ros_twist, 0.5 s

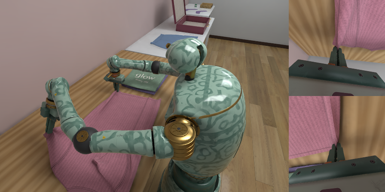R 614 -220 36, 0 0 -100, 100 3 0, 4. L 683 284 126, 14 46 -88, -96 27 -1, 4. Base. Camera 103 625 725, 27 -75 -61, -94 -35 2

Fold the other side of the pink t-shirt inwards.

right_twist: {linear: {x: -0.027, y: -0.003, z: 0.026}, angular: {x: 0.00, y: 0.01, z: 0.03}}
right_gripper: {position: 0.002}
left_twist: {linear: {x: -0.099, y: -0.007, z: 0.061}, angular: {x: 0.00, y: 0.02, z: 0.26}}
left_gripper: {position: 0.002}
cmd_vel: {linear: {x: 0.000, y: 0.000}, angular: {z: 0.000}}
